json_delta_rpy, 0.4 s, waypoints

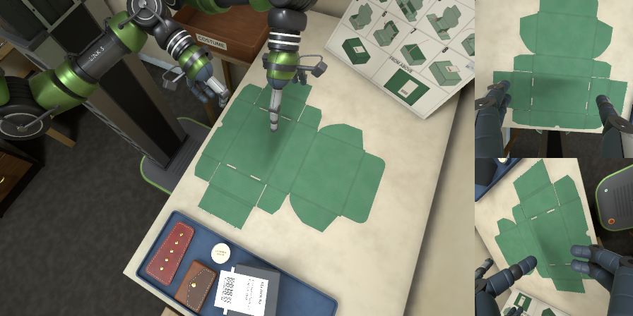R 371 3 197, 36 -9 -93, -90 23 -38, 45, tips 0 -32 130, 12 31 131, -12 30 131. L 534 74 211, 20 0 -98, 1 -100 0, 126, tips 0 76 145, 12 -74 147, -12 -74 147. Base. Camera 628 -262 706, -25 28 -93, 87 48 -9

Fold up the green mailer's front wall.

{"right": {"position": {"x": 0.0, "y": -0.1, "z": -77.2}, "thumb": {"thumb_x": 0.0, "thumb_y": 0.7, "thumb_z": -0.5}, "index": {"index_x": 0.0, "index_y": 0.3, "index_z": 0.1}, "middle": {"middle_x": 0.0, "middle_y": 0.1, "middle_z": -0.1}}, "left": {"position": {"x": -0.2, "y": 0.9, "z": -85.2}, "rotation": {"roll": 0.0, "pitch": 0.4, "yaw": 0.0}, "thumb": {"thumb_x": 0.0, "thumb_y": -0.3, "thumb_z": 0.2}}}
